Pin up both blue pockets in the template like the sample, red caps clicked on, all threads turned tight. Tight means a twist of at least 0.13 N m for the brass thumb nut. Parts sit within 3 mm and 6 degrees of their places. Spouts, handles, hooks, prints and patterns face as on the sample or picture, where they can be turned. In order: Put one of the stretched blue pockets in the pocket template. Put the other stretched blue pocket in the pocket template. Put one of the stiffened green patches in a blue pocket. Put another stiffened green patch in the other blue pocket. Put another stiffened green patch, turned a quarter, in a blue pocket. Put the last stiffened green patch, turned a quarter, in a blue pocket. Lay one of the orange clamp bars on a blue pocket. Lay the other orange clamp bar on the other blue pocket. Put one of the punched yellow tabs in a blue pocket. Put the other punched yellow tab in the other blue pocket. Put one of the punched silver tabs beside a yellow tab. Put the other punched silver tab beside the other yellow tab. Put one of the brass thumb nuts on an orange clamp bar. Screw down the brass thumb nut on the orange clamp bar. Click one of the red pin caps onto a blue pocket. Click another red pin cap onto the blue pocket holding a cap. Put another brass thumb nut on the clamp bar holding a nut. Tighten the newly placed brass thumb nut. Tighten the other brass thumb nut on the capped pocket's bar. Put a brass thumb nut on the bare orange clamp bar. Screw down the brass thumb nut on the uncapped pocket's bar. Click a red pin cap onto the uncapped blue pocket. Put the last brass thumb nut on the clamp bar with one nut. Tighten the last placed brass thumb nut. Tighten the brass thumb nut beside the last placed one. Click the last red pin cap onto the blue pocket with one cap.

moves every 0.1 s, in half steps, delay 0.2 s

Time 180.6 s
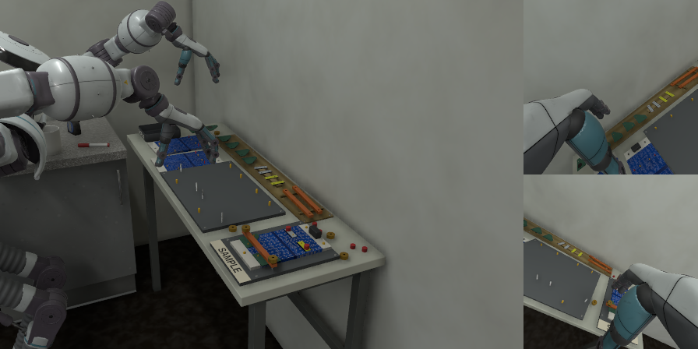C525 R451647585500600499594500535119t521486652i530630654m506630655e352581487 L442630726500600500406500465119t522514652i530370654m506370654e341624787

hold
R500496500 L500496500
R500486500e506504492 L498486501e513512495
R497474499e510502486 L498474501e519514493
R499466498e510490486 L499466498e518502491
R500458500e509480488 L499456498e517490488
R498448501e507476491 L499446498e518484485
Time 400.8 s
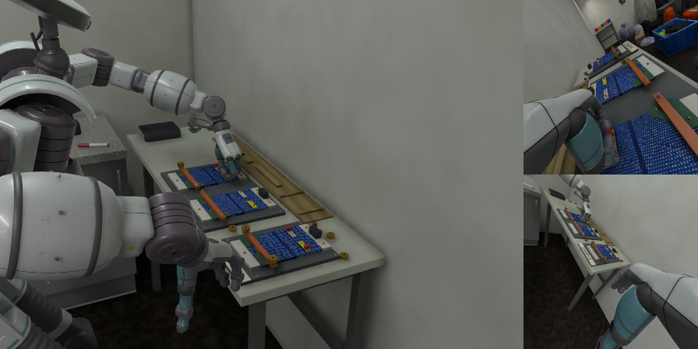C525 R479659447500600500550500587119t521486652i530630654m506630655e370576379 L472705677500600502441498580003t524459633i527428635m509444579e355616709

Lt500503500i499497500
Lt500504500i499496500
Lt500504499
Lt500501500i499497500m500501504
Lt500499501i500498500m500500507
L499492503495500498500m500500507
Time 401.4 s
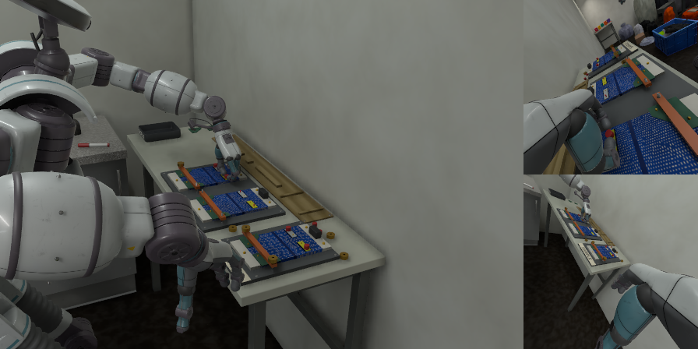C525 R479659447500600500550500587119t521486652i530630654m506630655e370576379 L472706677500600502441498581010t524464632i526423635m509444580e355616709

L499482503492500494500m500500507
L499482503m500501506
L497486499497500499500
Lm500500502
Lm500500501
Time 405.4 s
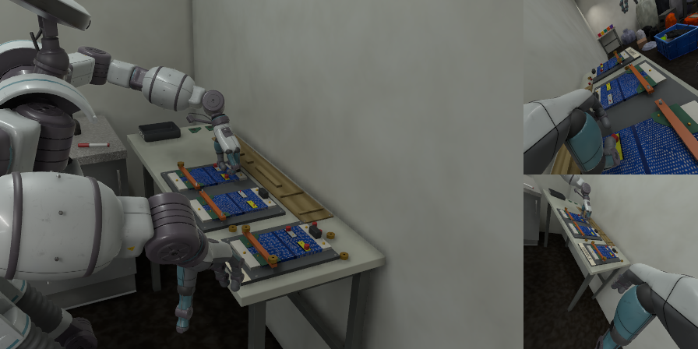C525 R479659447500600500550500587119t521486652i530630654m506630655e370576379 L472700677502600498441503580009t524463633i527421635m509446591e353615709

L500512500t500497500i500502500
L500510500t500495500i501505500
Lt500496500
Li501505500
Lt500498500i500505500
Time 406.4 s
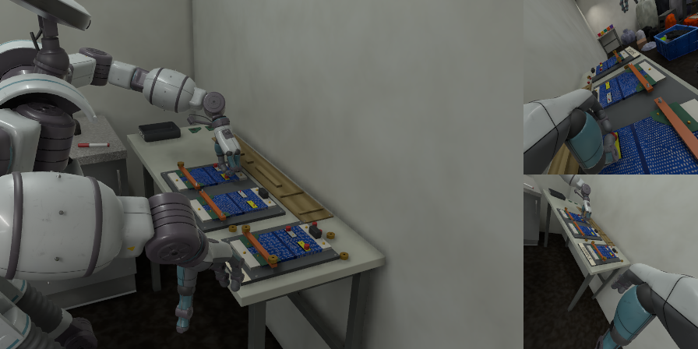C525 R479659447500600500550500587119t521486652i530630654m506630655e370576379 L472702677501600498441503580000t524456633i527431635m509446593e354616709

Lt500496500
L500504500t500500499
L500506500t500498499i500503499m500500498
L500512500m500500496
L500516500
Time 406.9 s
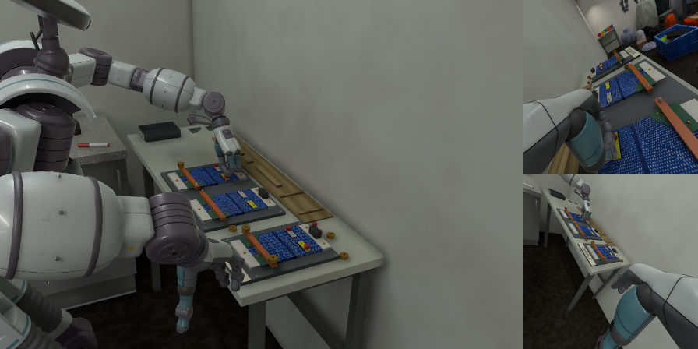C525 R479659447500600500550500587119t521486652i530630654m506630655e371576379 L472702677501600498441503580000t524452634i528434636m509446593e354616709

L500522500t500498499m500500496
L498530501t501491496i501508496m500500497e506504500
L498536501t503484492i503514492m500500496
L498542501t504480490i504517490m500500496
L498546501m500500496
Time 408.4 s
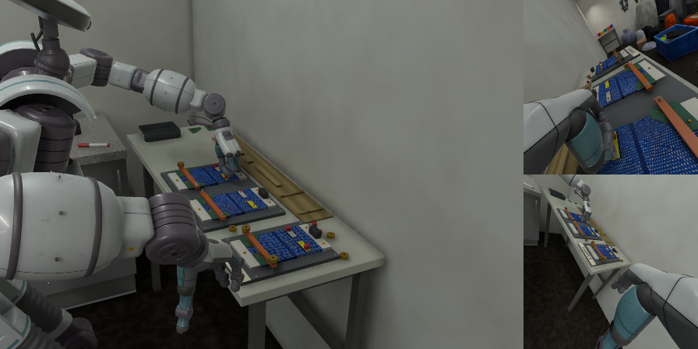C525 R479659447500600500550500587119t521486652i530630654m506630655e370576379 L472703677501600498441502580000t524451632i528437634m509445579e354616709

Lt500513503i497484502
Lt500510502i498489502m499500507
hold
hold
hold
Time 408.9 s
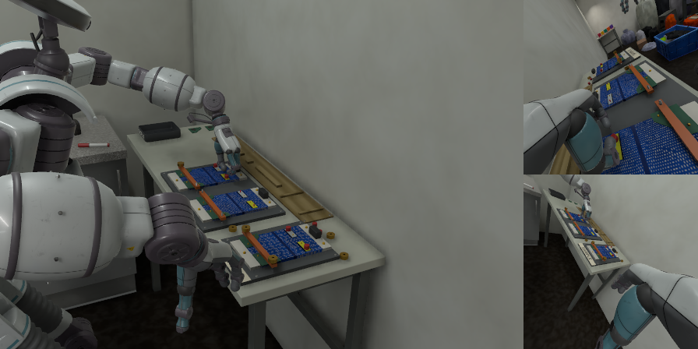C525 R479659447500600500550500587119t521486652i530630654m506630655e370576379 L472700677501600498441503580009t524462634i526421635m509445590e353615709

hold
L499498498
L499484496
L501470491500498500500t500501500i500499500e494482502
L505474471500488500500t500505500i499496500e492480503
L505490447500476500500t500505500i499495500
L506502432500470500500
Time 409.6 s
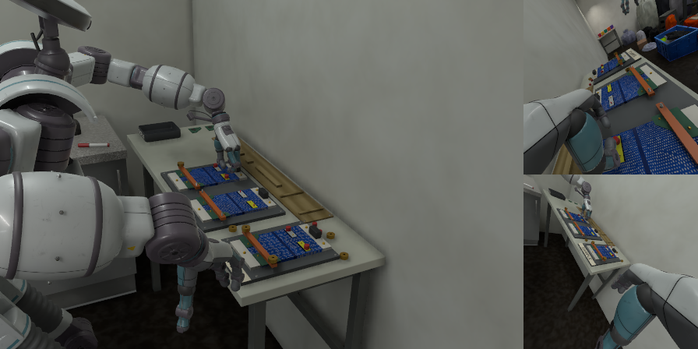C525 R479659447500600500550500587119t521486652i530630654m506630655e370576379 L472697676502600498440503580011t524464633i526420635m508446593e353613709

L508500425500466500500
L507502419500464500500
L509500416501464497500
L509500416501464497500e521494499
L509500416499464498500e528504496
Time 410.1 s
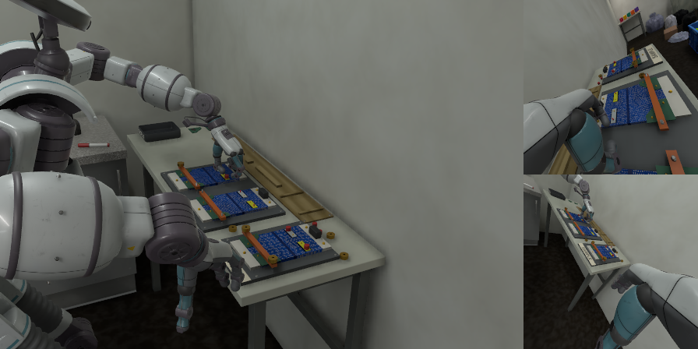C525 R479659447500600500550500587119t521486652i530630654m506630655e370576379 L474696658501600499420502561018t524468633i525415636m508445593e352611709

L509500416499464498500e536518494
L507504419499464498500e540530492
L509502418499464498500e549538489
L509500418499464498500e558544484
L509500418499464498500e569546478
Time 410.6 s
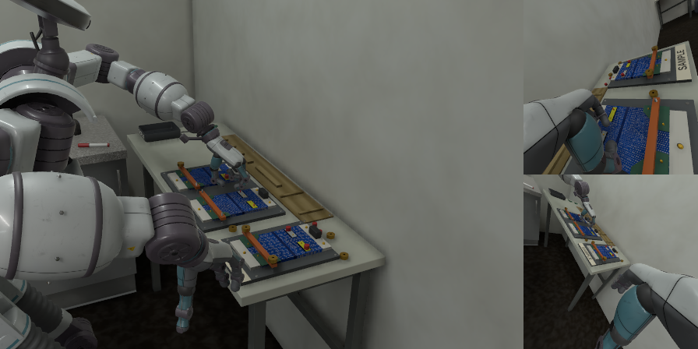C525 R479659447500600500550500587119t521486652i530630654m506630655e371576379 L477696636503600500405503531018t524468633i525415636m508445593e361614708

L509502418500464500500e579548472
L509500416502464499500e588548467
L509500418501464497500e592548459
L508502433502464499500e585544459
L505502449500466500500e573538460
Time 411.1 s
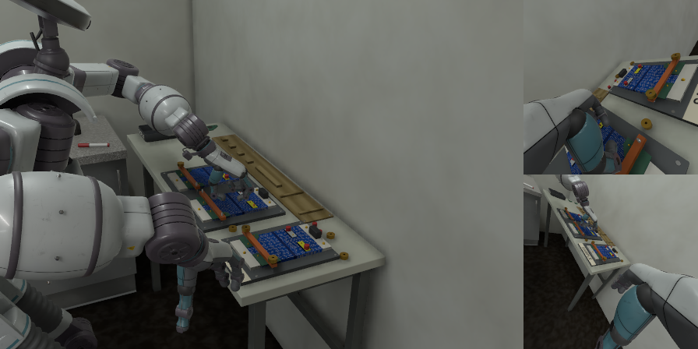C525 R479659447500600500550500587119t521486652i530630654m506630655e371576379 L480695614504600500400504498018t524468633i525415636m508445593e380626702

L503506461500476500500
L503512465503486501500
L502528470503494501500
L504538475
L502542487500500500500e509522488
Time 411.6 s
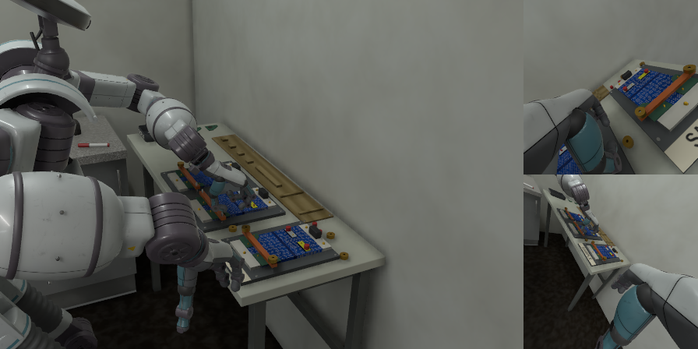C525 R479659447500600500550500587119t521486652i530630654m506630655e371576379 L482697600504600501404504473018t524468633i525415636m508445593e397635693

L501536496e502514493
L500522500
hold
hold
hold
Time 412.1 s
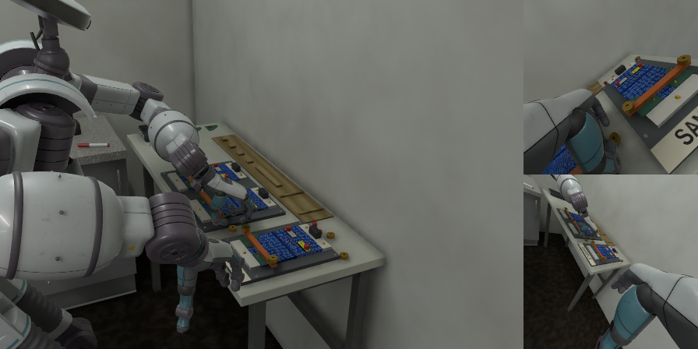C525 R479659447500600500550500587119t521486652i530630654m506630655e370576379 L482705597504600502404504472018t524468633i525415636m508445593e400641690

L497512499
L496522499
L498524501
L501516502
L500508500
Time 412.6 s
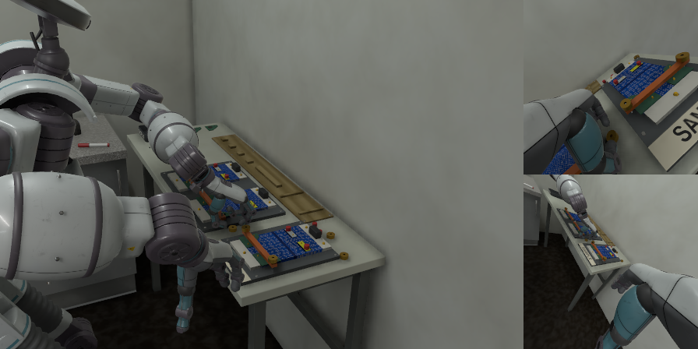C525 R479659447500600500550500587119t521486652i530630654m506630655e371576379 L482708597504600501404504472018t524468633i525415636m508445593e399642689

hold
hold
Lt500496500i501504500
Lt500493500i501507500
Lt500490500i501510500
Lt500501500i500501500
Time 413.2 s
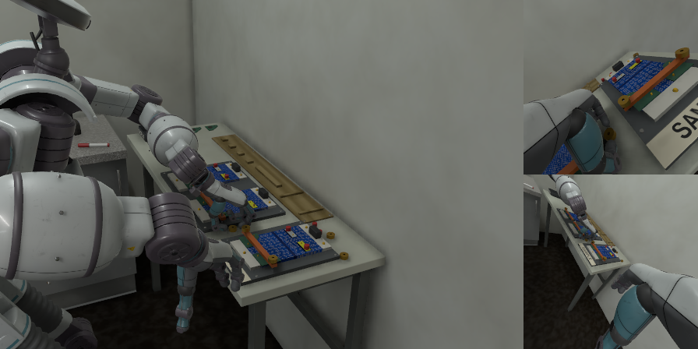C525 R479659447500600500550500587119t521486652i530630654m506630655e371576379 L482710597504600501404504472017t524468633i525415636m508445593e398643689

Lt500501499i500501498m500500498
Lt501498498i501504497m501501496
Lt501493497i501508497
Lm500500496
Lt500493498i501507498m500500496
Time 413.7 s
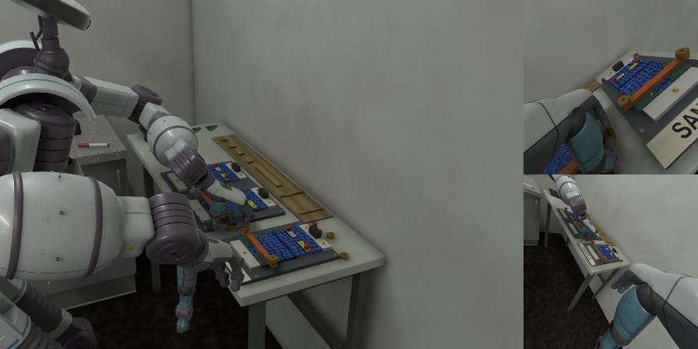C525 R479659447500600500550500587119t521486652i530630654m506630655e371576379 L482710597504600501404504472009t524463633i526422634m508446591e398643689

Lm500500496
Lt500492497i501507497m500500496
Li501508497m500500496
Lm500500496
L500492500
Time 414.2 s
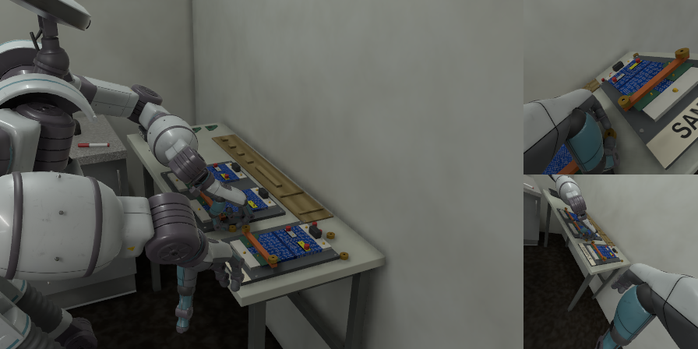C525 R479659447500600500550500587119t521486652i530630654m506630655e371576379 L482710597504600501404504472007t524462633i526423635m509446585e398643689

L500474500m500499497
L498450505e504470511
L493428515e498454520
L483428531500498500500e480454526
L472442548500494500500e458462532
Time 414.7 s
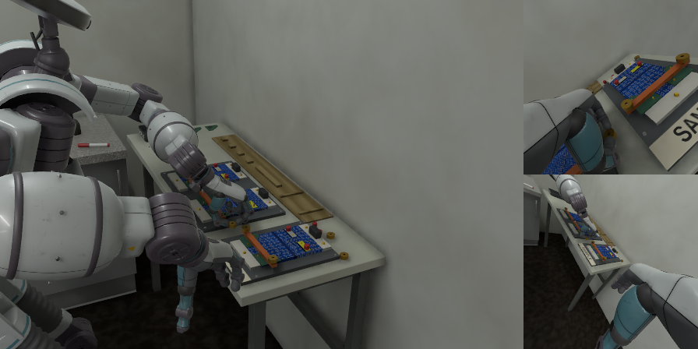C525 R479659447500600500550500587119t521486652i530630654m506630655e371576379 L481704597504600501404504472007t524462633i526423635m509445580e399641690

L470464553500486500500e457476528
L474484545500474500500e473494514
L472496546500468500500e475504509
L465500563502468499500e457500515
L455502577502468499500e440494523
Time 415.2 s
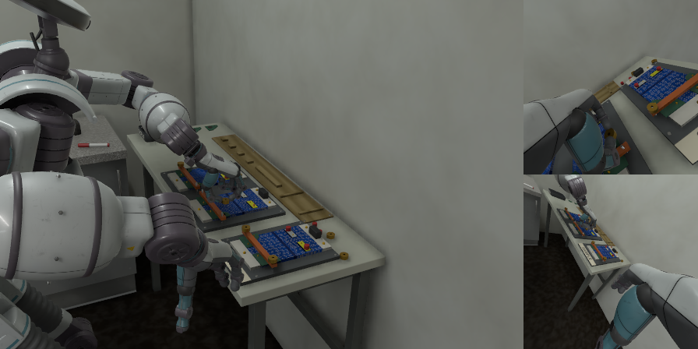C525 R479659447500600500550500587119t521486652i530630654m506630655e370576379 L475691608505600502408505462007t524462633i526423635m509445579e390633697

L452500585502468499500e432488524
L451500583500468500500e430488523
L453500582500468500500e429486521
L453502582503468501500e430486518
L453500582503468501500e429482516
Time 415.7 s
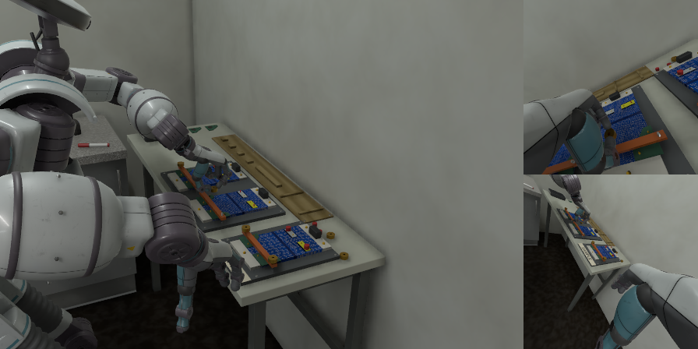C525 R479659447500600500550500587119t521486652i530630654m506630655e370576379 L463691628505600503423506436007t524462633i526423635m509445579e374631703

L454500580502468499500e431480516
L455502577502470499500e436482512
L463504564502476499500e448486508
L475512545500484500500
L487522524501490502500
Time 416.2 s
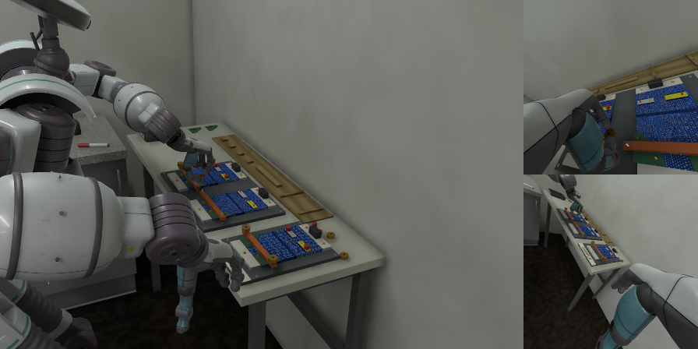C525 R479659447500600500550500587119t521486652i530630654m506630655e370576379 L450692650504600505445507417007t524462633i526423635m509445579e354626707

L497528510
L501526502
hold
hold
hold
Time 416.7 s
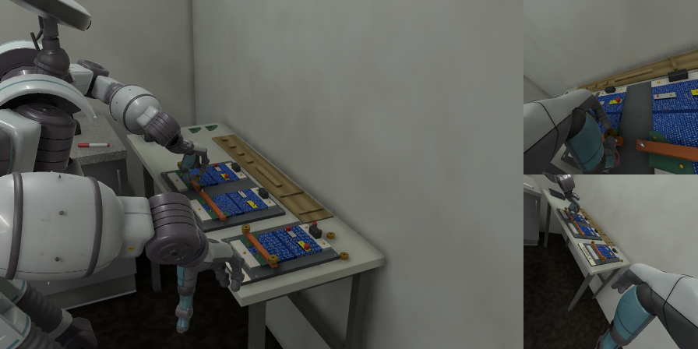C525 R479659447500600500550500587119t521486652i530630654m506630655e370576379 L447697656503600505452506412007t524462633i526423635m509445579e349627707

hold
L499500498503500497500t501493498i502509495m500499499
L499502498505502496500
L499502498505502496500
L500502500505500496500
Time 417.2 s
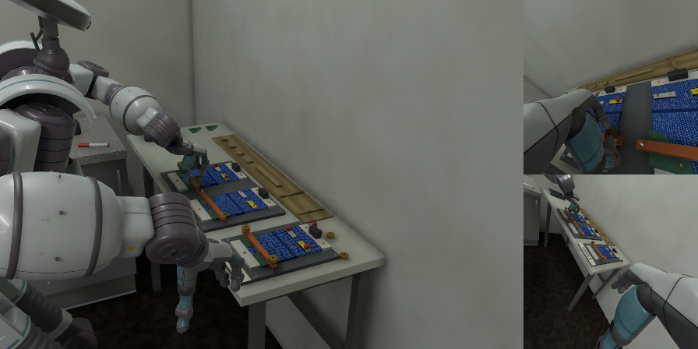C525 R479659447500600500550500587119t521486652i530630654m506630655e370576379 L447697656504600507452508413007t524462633i526423635m509445579e349627707

L498504501
L500506500
L500506500
L500508500
L500510500
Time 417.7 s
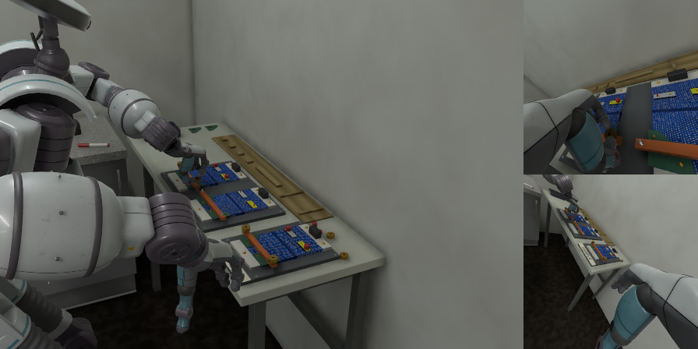C525 R479659447500600500550500587119t521486652i530630654m506630655e370576379 L447698656507599510452512413008t525462633i527424635m509444578e349628706

L500512500500502500500
L500508500500516500500
L500502500500530500500
L501502502500538500500e451468507
L501502502500540500500
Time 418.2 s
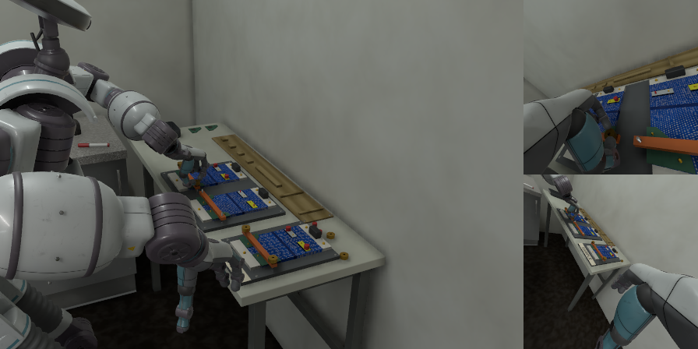C525 R479659447500600500550500587119t521486652i530630654m506630655e370576379 L447700656507599509448512415008t525462633i527424635m509444578e348628706

L501502502500540500500
L503502501498538501500
L503502501497538499500
L503502501499540498500
L501502502499540498500
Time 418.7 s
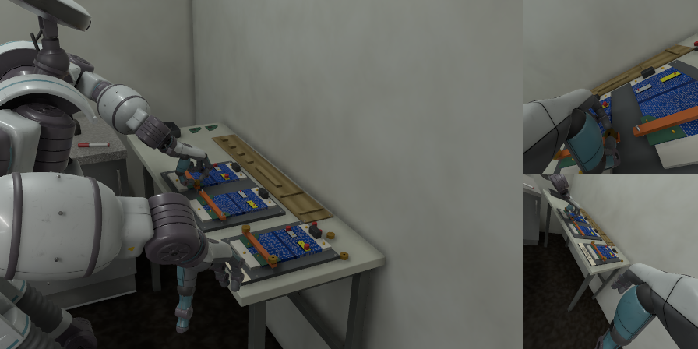C525 R479659447500600500550500587119t521486652i530630654m506630655e370576379 L447700656509599507422511438008t525462633i527424635m509444578e335621707

L503502501500538500500
L503502501500538500500
L503502501499538498500
L503502501499538498500
L503502501500540500500
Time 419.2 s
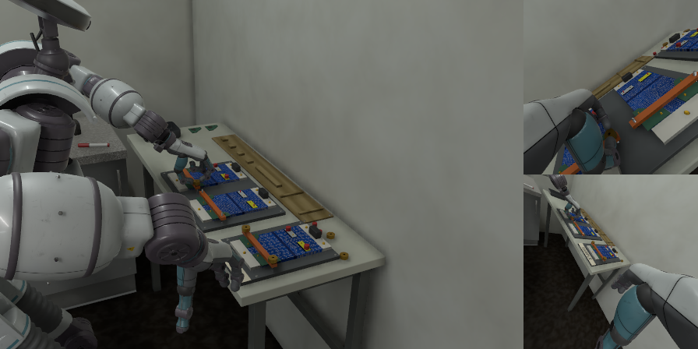C525 R479659447500600500550500587119t521486652i530630654m506630655e370576379 L447700656510599503405511470008t525462633i527424635m509444578e324615707

L503502501500540500500
L503504501498538501500e494482500
L502504499498538501500
L502502499500538500500
L502502499500538500500
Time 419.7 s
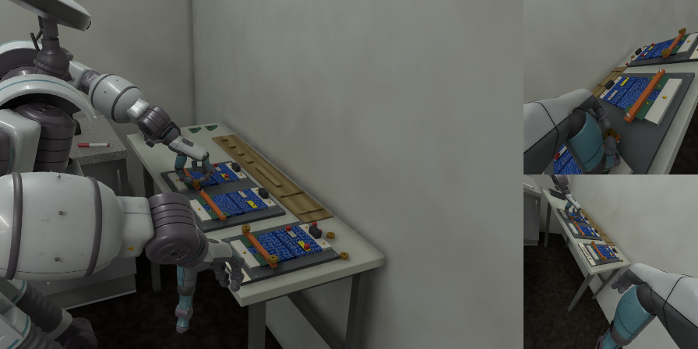C525 R479659447500600500550500587119t521486652i530630654m506630655e370576379 L448700656511599499401511505008t525462633i527424635m509444578e319611706

L502502499500538500500
L502502499500540500500
L502502499498536501500
L502500499498522501500
L502496499
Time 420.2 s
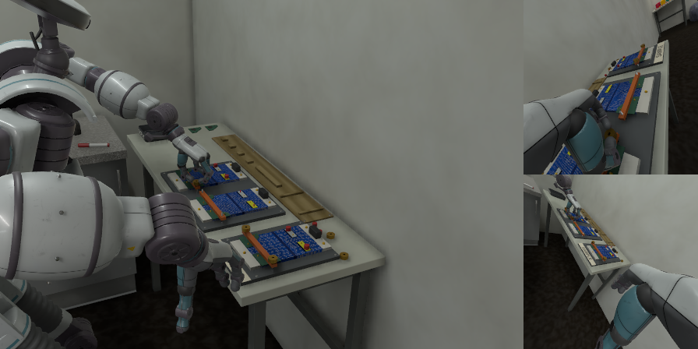C525 R479659447500600500550500587119t521486652i530630654m506630655e371576379 L448700656510599496409510539008t525462633i527424635m509444578e321609707

L500494500500502500500
L500492500
hold
hold
Lt500491497
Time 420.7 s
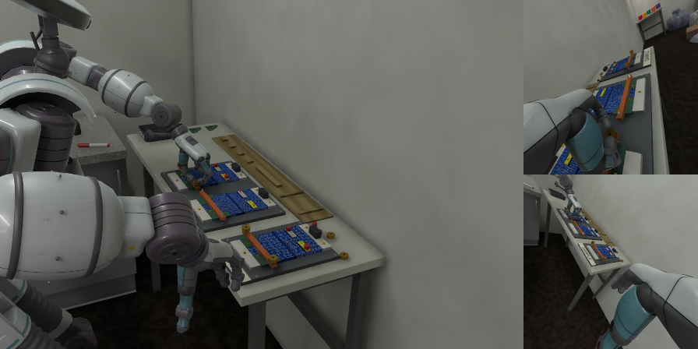C525 R479659447500600500550500587119t521486652i530630654m506630655e371576379 L448700656509599494413510548008t525462634i527424635m509444578e323609707

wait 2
L500498500
L500500500t500493498i501507497
Lt500498499i500502499
Lt500501500i500499500
hold
Lt500501500i500498500
Lt500501500
Lt500504500i500497500
Lt500508501i499493500m500501504
Lt500506500m500502508
Lt500502499m500502509
